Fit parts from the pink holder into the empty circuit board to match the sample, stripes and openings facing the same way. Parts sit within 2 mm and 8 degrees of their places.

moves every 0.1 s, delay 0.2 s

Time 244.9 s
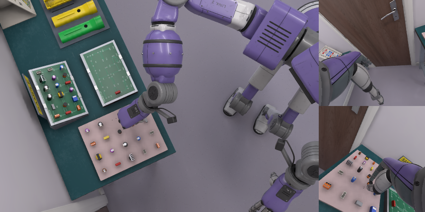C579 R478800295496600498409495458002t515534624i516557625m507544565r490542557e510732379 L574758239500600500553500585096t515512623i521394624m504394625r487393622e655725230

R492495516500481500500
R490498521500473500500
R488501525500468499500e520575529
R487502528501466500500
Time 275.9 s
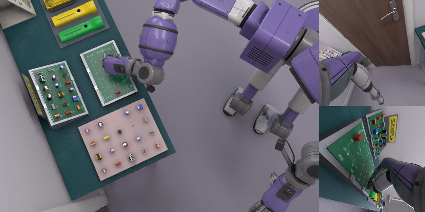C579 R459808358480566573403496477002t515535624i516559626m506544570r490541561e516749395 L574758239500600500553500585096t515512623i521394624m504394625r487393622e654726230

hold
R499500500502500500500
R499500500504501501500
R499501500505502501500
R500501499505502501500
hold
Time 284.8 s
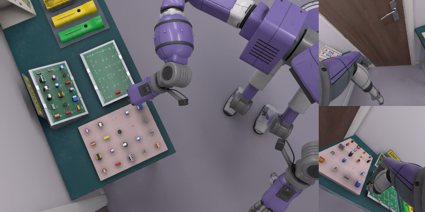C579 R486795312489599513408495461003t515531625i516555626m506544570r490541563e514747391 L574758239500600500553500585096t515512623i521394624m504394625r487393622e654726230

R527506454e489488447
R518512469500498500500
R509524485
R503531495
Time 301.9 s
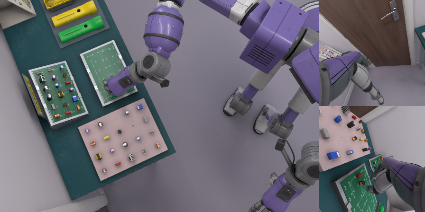C579 R461800331462586534429497430009t515530625i515564625m507544574r490540566e521750403 L574758239500600500553500585096t515512623i521394624m504394625r487393622e655725230

R494495506481499482500
R495497504486499487500
R497499502492500493500
R500500501497500497500
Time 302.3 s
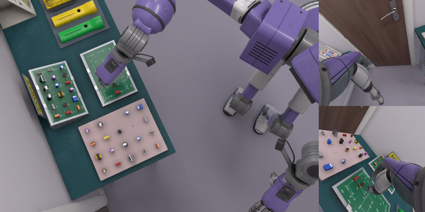C579 R459798333490599504429496430009t515530625i515564625m507544574r490540566e526753408 L574758239500600500553500585096t515512623i521394624m504394625r487393622e655725230

R500500500
hold
hold
hold
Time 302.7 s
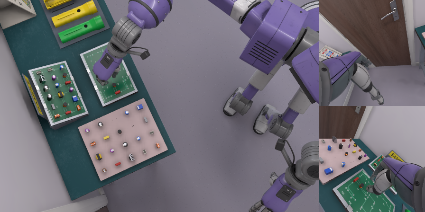C579 R459797333497600497429496430009t515530625i515564625m507544574r490540566e526754408 L574758239500600500553500585096t515512623i521394624m504394625r487393622e655725230

R506501494500501500500t500498500i500502500
R513501485500503500500
R525501469500507500500
R537501455500510500500
R543501448500512500500
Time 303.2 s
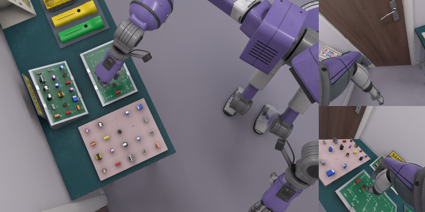C579 R461798331497600497427495431011t515529625i515565625m507544574r490540566e526753408 L574758239500600500553500585096t515512623i521394624m504394625r487393622e654725230

R545500446500512500500
R545501445500512500500
R544502446500512500500
R537503455500511500500
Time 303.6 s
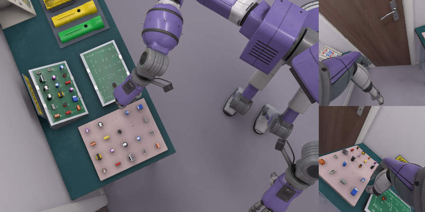C579 R478798310496600498418495444012t515528625i515566625m507544574r490540566e518750399 L574758239500600500553500585096t515512623i521394624m504394625r487393622e654725230

R528506466500508499500
R516513480500505499500e491497471 Le500500500
R506519492
R501517499
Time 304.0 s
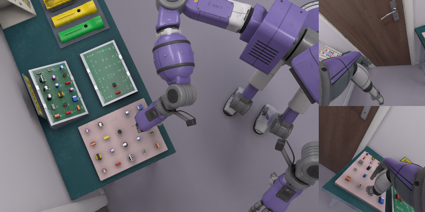C579 R493799291496600498410495457012t515528625i515566625m507544574r490540566e508742378 L574758239500600500553500585096t515512623i521394624m504394625r487393622e654725230

R500511500
hold
R500501500
hold
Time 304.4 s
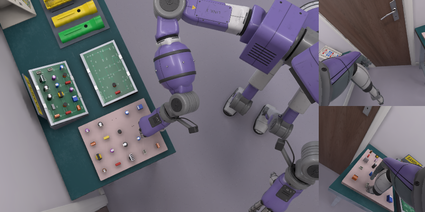C579 R495806289496600499409496458012t515528625i515566625m507544574r490540566e507744374 L574758239500600500553500585096t515512623i521394624m504394625r487393622e654725230

hold
R500504500
R500508500
R500509500
R500508500
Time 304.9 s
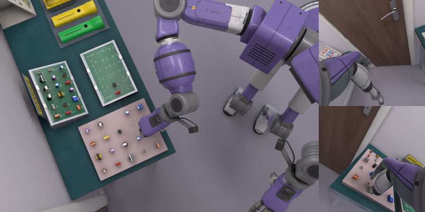C579 R495807289496600498409496458012t515528625i515566625m507544574r490540566e507744374 L574758239500600500553500585096t515512623i521394624m504394625r487393622e655725230

R500505500
R500503500
hold
hold
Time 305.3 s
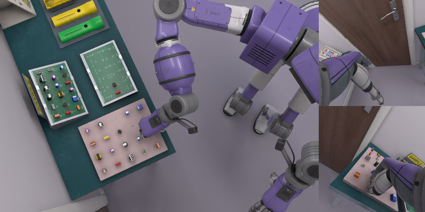C579 R495810289496600499409496458012t515528625i515566625m507544574r490540566e507744373 L574758239500600500553500585096t515512623i521394624m504394625r487393622e655725230

Rt500504500i500498500
Rt500506500i500496500
hold
Rt500506499i500496500
Rt500505499i500496500
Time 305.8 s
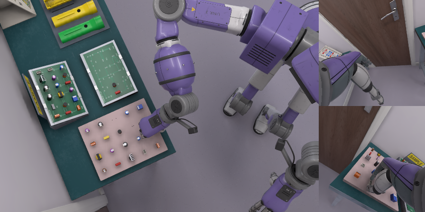C579 R495810289496600499409496458007t515532625i515563625m507544574r490540566e507744373 L574758239500600500553500585096t515512623i521394624m504394625r487393622e655725230

Rt500501500i500498500
Rt501504499i501496499
Rt501507498i501493498m500500497r500500497
Ri501494498
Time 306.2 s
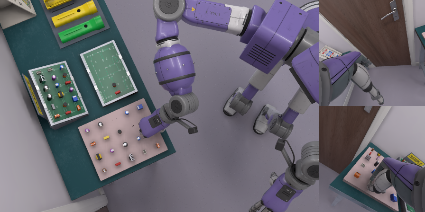C579 R495810289496600499409496458004t515534625i515561626m507544574r490540566e507744373 L574758239500600500553500585096t515512623i521394624m504394625r487393622e655725230

R500501500t500508498i501493498m500500497r500500497
R500500500m500500497r500500497
R500496500m500500497
R499489501t501508498m500500497r500500497
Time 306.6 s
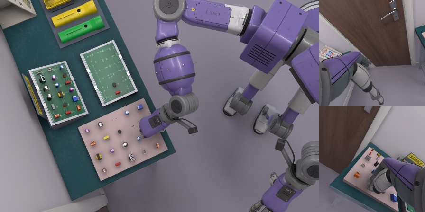C579 R495810289496600498409496458003t515535624i516561625m507544571r490540563e507745373 L574758239500600500553500585096t515512623i521394624m504394625r487393622e654725230

R498478502
R495473506m500500497r500501498
R485479519
R473490532
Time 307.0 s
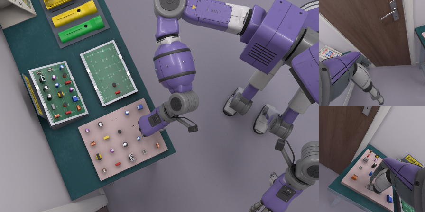C579 R494804289496600498409496458003t515535624i516561625m507544568r490540559e507744374 L574758239500600500553500585096t515512623i521394624m504394625r487393622e654725230

R462497544m500500498r500501499
R458499550
R457500553500501500500
R457500552e522511535
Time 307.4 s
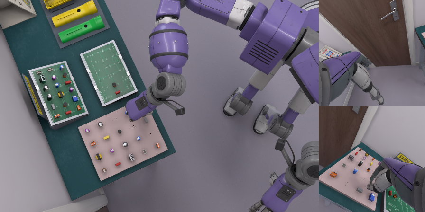C579 R482800304496600499409496458003t515535624i516561625m507544565r490542558e512746388 L574758239500600500553500585096t515512623i521394624m504394625r487393622e655725230

R457500552
R457501552500501501500
R457500551
R457500551
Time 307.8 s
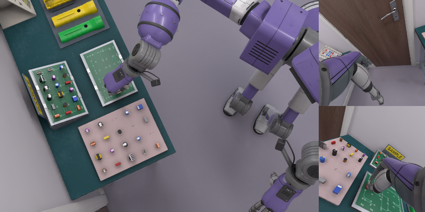C579 R464800326497600498409496459003t515535624i516561625m507544564r490542558e522752403 L574758239500600500553500585096t515512623i521394624m504394625r487393622e655725230

R456500552e505500506
R458500550
R466502541
R476505529
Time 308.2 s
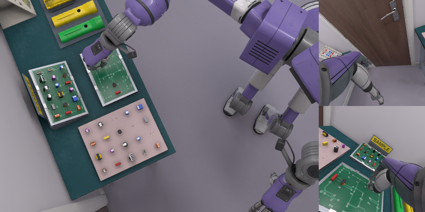C579 R446800348496600498409496460003t515535624i516561625m507544564r490542558e526754408 L574758239500600500553500585096t515512623i521394624m504394625r487393622e655725230

R487511516
R495514505
R499512501
R500508500500501500500
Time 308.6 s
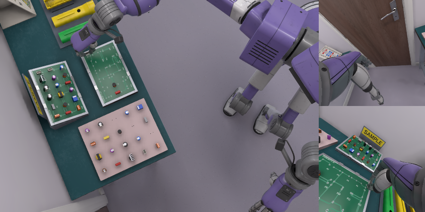C579 R437803359496600498409496460003t515535624i516561625m507544564r490542558e526754408 L574758239500600500553500585096t515512623i521394624m504394625r487393622e655725230

hold
R500502500
hold
hold
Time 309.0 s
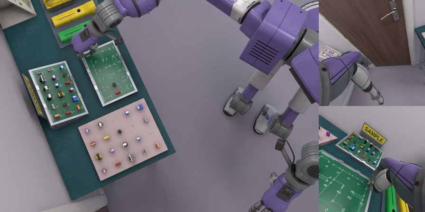C579 R437806359496600498408496460003t515535624i516561625m507544564r490542558e525754407 L574758239500600500553500585096t515512623i521394624m504394625r487393622e654725230

hold
R501501499500499500500
R501502499
R501502500
R500502500
hold
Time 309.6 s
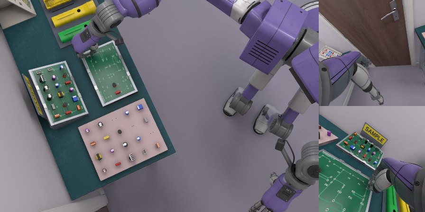C579 R437806359496600498409496460003t515535624i516561625m507544564r490542558e525755407 L574758239500600500553500585096t515512623i521394624m504394625r487393622e654725230

R499501499
R500501500
R502500501
R502501501
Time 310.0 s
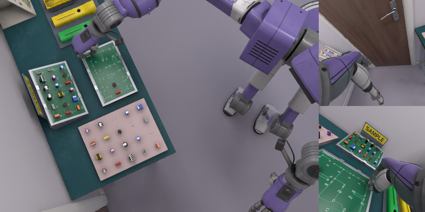C579 R437807358496600498409496460003t515535624i516561625m507544564r490542558e525755407 L574758239500600500553500585096t515512623i521394624m504394625r487393622e654725230

R500502500
hold
R499502500
hold
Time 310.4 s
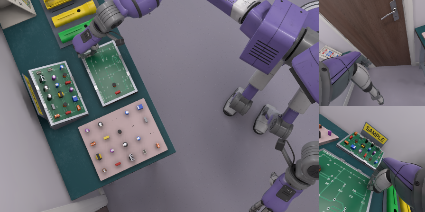C579 R438807359496600498409496460003t515535624i516561625m507544564r490542558e526755408 L574758239500600500553500585096t515512623i521394624m504394625r487393622e654725230

hold
hold
R500500500t501504499i501496499
R500501500t500499500i500499500
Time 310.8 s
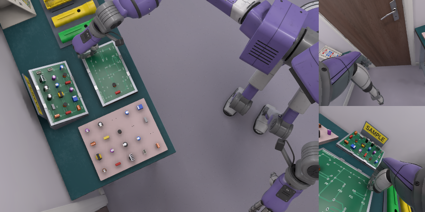C579 R438808359496600498409496460003t515535624i516561625m507544564r490542558e525755407 L574758239500600500553500585096t515512623i521394624m504394625r487393622e654725230

Ri500501500
Rt500499500i500502500
Rt500498500i500502500
R500499500t500497500i499503500
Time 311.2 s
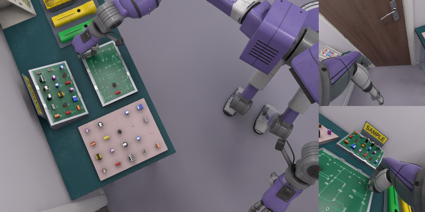C579 R438808359496600498409496459005t515534625i516562626m507544564r490542558e525755407 L574758239500600500553500585096t515512623i521394624m504394625r487393622e654725230

R500495500t500494500i499504500m500499503r500499503
R500490499i499502500m500499505r500499505
R501484497i500501500m500500504r500499506
R502480491m500500502r500499505
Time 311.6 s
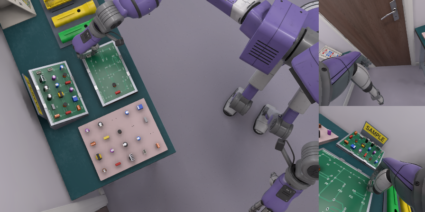C579 R438807359496600498409496460011t515529625i515566626m507544566r490541559e526755408 L574758239500600500553500585096t515512623i521394624m504394625r487393622e654725230

R505485474m499500502
R509493455r500500502
R512498441m500500502
R514499435500499500500m500500502
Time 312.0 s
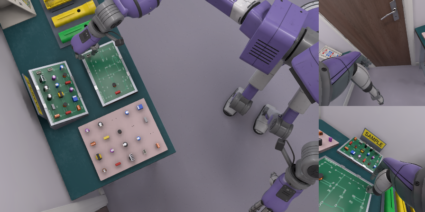C579 R439800354496600498409495460013t515527625i515566626m507543569r490540565e524754406 L574757239500600500553500585096t515512623i521394624m504394625r487393622e654725230

R514500432m500500502
R514500432m500500502
R514500434m500500502
R514501434500499500500m500500502
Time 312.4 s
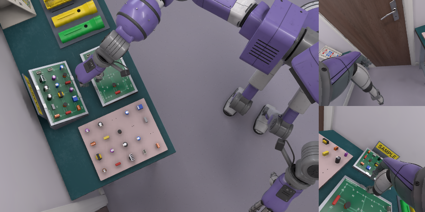C579 R444800327496600498409496459013t515527625i515567626m506543571r490540566e516749396 L574758239500600500553500585096t515512623i521394624m504394625r487393622e654725230

R511504447m500501502
R508507462e491496471 Le499500500
R504513480
R502520492
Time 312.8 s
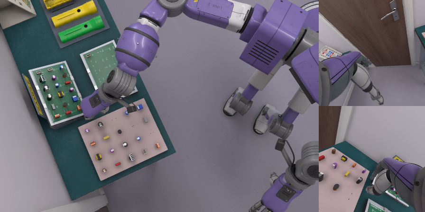C579 R449801299496600499409496458013t515527625i515567626m506543574r490540566e508743376 L574758239500600500553500585096t515512623i521394624m504394625r487393622e654725230

R500517500
R500511500
R500506501
R500503500
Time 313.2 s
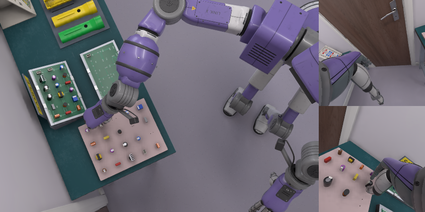C579 R450807295496600498409496458013t515527625i515567626m507544574r490540566e507744373 L574758239500600500553500585096t515512623i521394624m504394625r487393622e654726230

R500501500
hold
hold
Rt500506500i500494500
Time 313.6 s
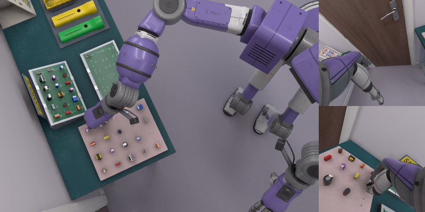C579 R450809295496600498409496458013t515527625i515567626m507544574r490540566e507744373 L574758239500600500553500585096t515512623i521394624m504394625r487393622e654726230

hold
Rt500506500i501493500
Rt500506500i501493500
Rt500503499i500496499
Rt501507497i501493497m500500498r500500498
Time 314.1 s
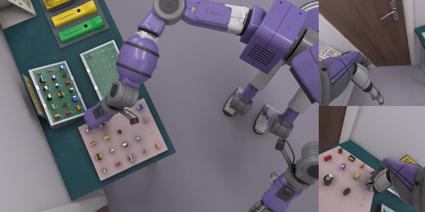C579 R450809295496600498409496458005t515532625i516561626m507544574r490540566e507744373 L574758239500600500553500585096t515512623i521394624m504394625r487393622e654726230

R500501500t501508497i501492497m500500497r500500497
R500502500t501510497i502491497m500500497
R500499500i501491498m500500497r500500497
R500492500t500509498m500500497r500500497
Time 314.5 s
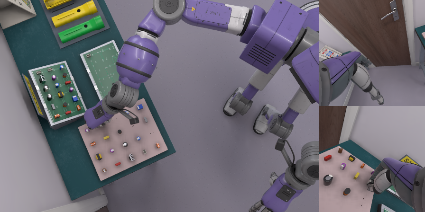C579 R450809295496600498409496458004t515533624i516560626m507544572r490540563e507744373 L574758239500600500553500585096t515512623i521394624m504394625r487393622e654726230

R500483502
R499474504m500500497r500500497
R498475516
R495484535t501509498m500500497r500501498
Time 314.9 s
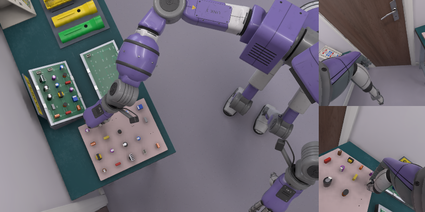C579 R450804296496600498409496458004t515533625i515559626m507544569r490540560e507744374 L574758239500600500553500585096t515512623i521394624m504394625r487393622e654726230

R493494553500501500500
R492499562m500500497r500501499
R491500566500501500500
R490500568
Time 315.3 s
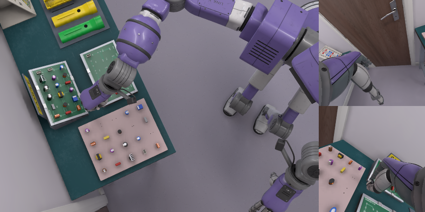C579 R448798312496600498409495459004t515533625i515559626m507544566r490541558e511745385 L574758239500600500553500585096t515512623i521394624m504394625r487393622e654726230

R492502560e521511532
R494505546e517507522
R496508530501501500500
R498513513
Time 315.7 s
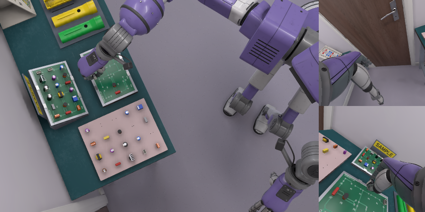C579 R445799339496600498409495459004t515533625i515560626m507544564r490542558e521752402 L574758239500600500553500585096t515512623i521394624m504394625r487393622e654726230

R499514503
R500511500
R500506499
hold
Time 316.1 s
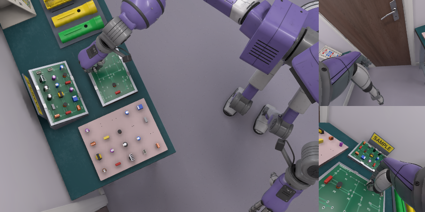C579 R444804344496600498409495460004t515533625i515560626m507544564r490542558e524753405 L574758239500600500553500585096t515512623i521394624m504394625r487393622e654725230

R500501500
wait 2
R500502500500501500500
R500504499500503500500t502509497r500501500
R499503499
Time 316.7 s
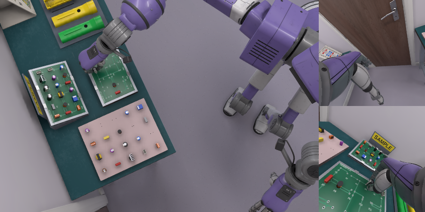C579 R444805344496600499409495460004t515533625i515560626m507544564r490542558e523753405 L574758239500600500553500585096t515512623i521394624m504394625r487393622e654725230

hold
R501500500
R502500501
R501501501
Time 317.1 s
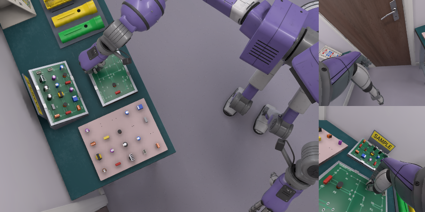C579 R444806344496600499407496462004t515533624i515559626m507544564r490543557e523753405 L574758239500600500553500585096t515512623i521394624m504394625r487393622e654725230

R500503500
hold
hold
hold
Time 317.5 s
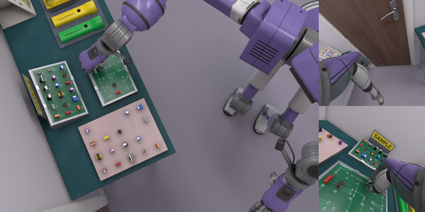C579 R444806344496600499407495462004t516533624i515560626m507544564r490543557e523753405 L574758239500600500553500585096t515512623i521394624m504394625r487393622e654725230

R500500500
hold
hold
Rt501504499i501495499
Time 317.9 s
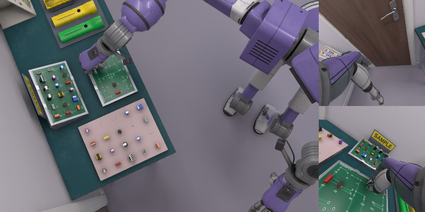C579 R444807344496600499407495462004t516533624i515560626m507544564r490543557e523753405 L574758239500600500553500585096t515512623i521394624m504394625r487393622e654725230

R500501500t500501500i500499500
Rt500499500i500501500
Rt500498500i500501500
Rt500498500i500502500
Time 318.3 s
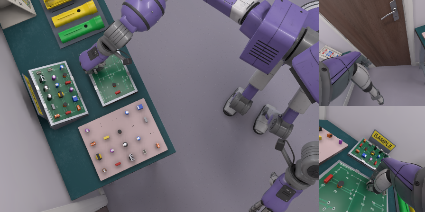C579 R444807344496600499407495462005t516533625i515560627m507544564r490543557e523753405 L574758239500600500553500585096t515512623i521394624m504394625r487393622e654725230

R500500500t500497500i499503500
R500496500t500496500i499506499m500499503r500499503
R500492500t500498500i500504499m500499505r500499505
R501487498i500502499m500500504r500498506
R503483493m500500502r500499505
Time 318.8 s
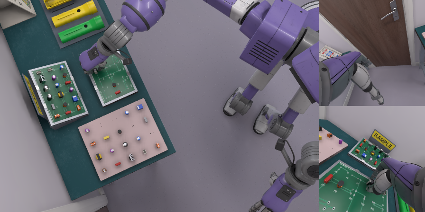C579 R444806344496600499407496462010t515529625i515564626m507544565r490542558e523753405 L574758239500600500553500585096t515512623i521394624m504394625r487393622e654725230

R509486478i500499500m500500502
R515492463500499500500r500500502
R521497450500498500500m499500502
R525500442m499500502
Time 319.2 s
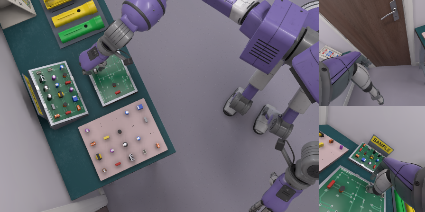C579 R447800338496600498408495462012t515528625i515566625m507543569r490541565e521752403 L574758239500600500553500585096t515512623i521394624m504394625r487393622e654725230

R526500439500499500500m500500502
R526500440500498499500m500500502
R526500440m500500502
R524501444500498500500m500500502e484488459 Le499500500
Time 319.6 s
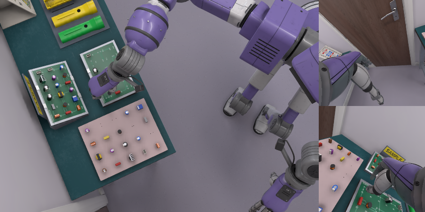C579 R455800317496600499408495461011t515528625i515566626m506543571r490541566e515749394 L574758239500600500553500585096t515512623i521394624m504394625r487393622e654725230

R520504454m500501502
R515510468
R506515485
R502521495
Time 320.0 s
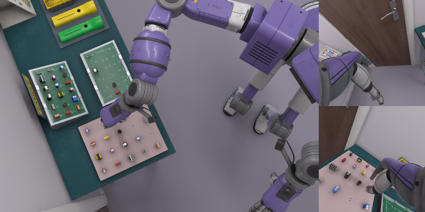C579 R465801294496600499409496458011t515528625i515566626m506543574r490541566e508743378 L574758239500600500553500585096t515512623i521394624m504394625r487393622e654726230

R500518500
R500511500
R500505500
R500503500
